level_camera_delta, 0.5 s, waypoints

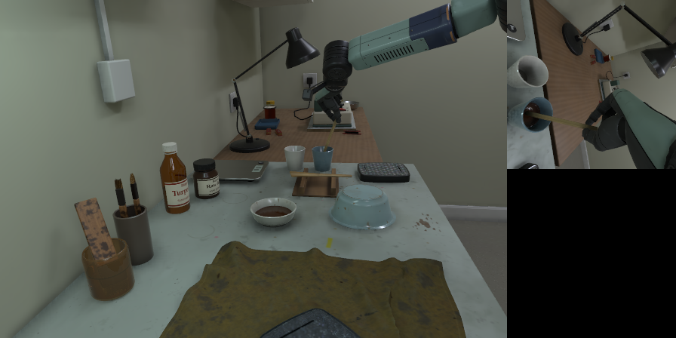R 237 229 1083, 43 86 27, -41 -8 91, 0, tips 15 36 124, 16 54 125, 7 44 65, -10 42 58, -22 41 53. Camera 384, -2 33 94, 100 6 0

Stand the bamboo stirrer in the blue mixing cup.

R497515498500500500501t501506498i501493498m500500500r500500500l500500500
